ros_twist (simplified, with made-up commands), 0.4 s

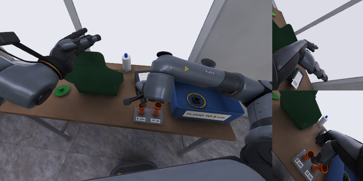R 408 -71 147, 0 -1 -100, 100 7 0, 52, tips 17 13 123, 27 81 125, 6 81 124, -13 40 67. L 493 90 406, 51 -85 14, -84 -47 26, 96, tips 17 13 122, 29 -106 123, 6 -107 125, -18 -107 121. Base. Camera 125 -10 570, 62 -8 -78, -13 -99 0

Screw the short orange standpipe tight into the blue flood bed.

right_twist: {linear: {x: -0.001, y: -0.002, z: -0.035}, angular: {x: 0.00, y: 0.00, z: 0.01}}
right_gripper: {position: 0.052}
right_thumb: {thumb_x: 0.000, thumb_y: 0.000, thumb_z: 0.000}
right_index: {index_x: 0.000, index_y: 0.000, index_z: 0.000}
right_middle: {middle_x: 0.000, middle_y: 0.000, middle_z: 0.000}
right_ring: {ring_x: 0.000, ring_y: 0.000, ring_z: 0.000}
left_twist: {linear: {x: 0.000, y: 0.000, z: 0.000}, angular: {x: 0.00, y: 0.00, z: 0.00}}
left_gripper: {position: 0.096}
left_thumb: {thumb_x: 0.000, thumb_y: 0.000, thumb_z: 0.000}
left_index: {index_x: 0.000, index_y: 0.000, index_z: 0.000}
left_middle: {middle_x: 0.000, middle_y: 0.000, middle_z: 0.000}
left_ring: {ring_x: 0.000, ring_y: 0.000, ring_z: 0.000}
cmd_vel: {linear: {x: 0.000, y: 0.000}, angular: {z: 0.000}}
